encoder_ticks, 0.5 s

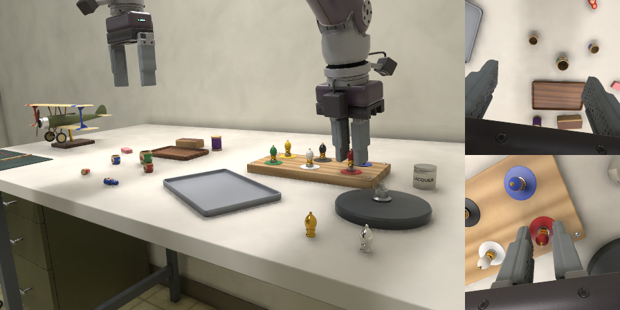R joints -4 71 9 41 0 48 -169, 664 -143 48, 18 1 -98, -11 -99 -3, 24. L joints 6 22 24 85 0 49 -6, 485 234 188, 0 0 -100, 0 100 0, 94. Torso joints 690. Camera 103 -427 188, 68 70 -21, 71 -71 -4
1998,2856,2148,2517,2047,2598,126,24,2117,2300,2321,3016,2048,2603,1979,94,690

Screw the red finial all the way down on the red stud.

2000,2857,2147,2515,2052,2601,153,6,2117,2300,2321,3016,2048,2603,1979,94,690
